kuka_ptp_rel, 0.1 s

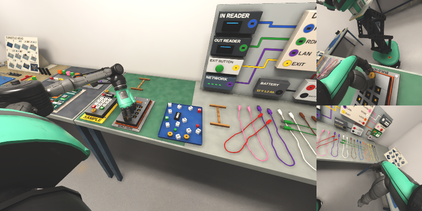R joints 118 106 -67 134 -89 103 -137, 289 -398 362, -1 1 -100, 94 -34 -1, 96, tips 15 -12 123, 21 106 124, 4 106 125, -13 107 122, -28 104 102. L joints 60 71 -65 72 114 -100 -120, 391 438 54, -1 0 -100, 50 87 0, 18, tips 15 -31 124, 24 -64 126, 6 -62 125, -9 -41 58, -22 -40 53. Torso joints 320. Base. Camera 97 47 505, 64 43 -64, 54 -84 -3

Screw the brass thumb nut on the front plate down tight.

R: PTP_REL {A1 -0.04, A2 -0.02, A3 -0.05, A4 -0.07, A5 -0.05, A6 -0.05, A7 -0.03}
L: PTP_REL {A1 -2.66, A2 4.05, A3 0.68, A4 3.77, A5 3.57, A6 7.71, A7 7.83}
L: GRIP(20.7)
L: SET_thumb({thumb_x -0.3, thumb_y 1.7, thumb_z 0.1})
L: SET_index({index_x 0.1, index_y -2.7, index_z 0.1})
L: SET_middle({middle_x 0.0, middle_y -1.6, middle_z 0.1})
